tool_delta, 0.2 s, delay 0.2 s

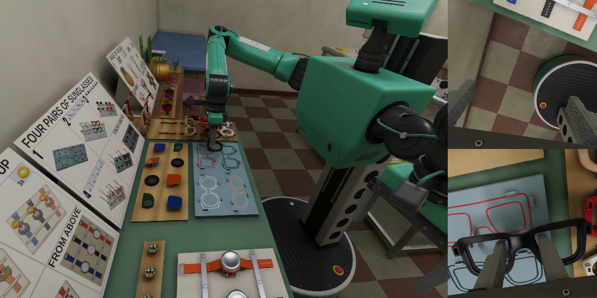R 8 477 761, 0 100 1, -12 -1 99, 37. L 292 301 215, 0 100 0, -30 0 95, 110. Base. Camera 524, 6 57 82, 99 -11 0

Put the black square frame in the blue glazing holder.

R442448509500499499490 L500499500500500500500
